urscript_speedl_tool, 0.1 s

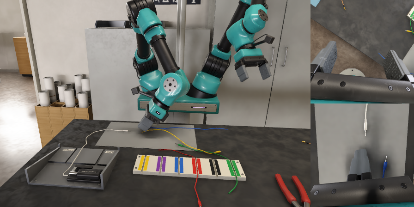R -43 366 774, -58 82 -4, -6 1 100, 0. L 375 193 848, 21 79 -57, -94 0 -34, 94. Camera 395, 0 34 94, 100 0 0

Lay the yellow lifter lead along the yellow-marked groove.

speedl(in_tool([0.027, -0.018, -0.053, 0.27, 0.08, -0.32]), a=5) # right
rq_move(255) # right
speedl(in_tool([0.000, 0.000, 0.000, 0.00, 0.00, 0.00]), a=5) # left
rq_move(0) # left
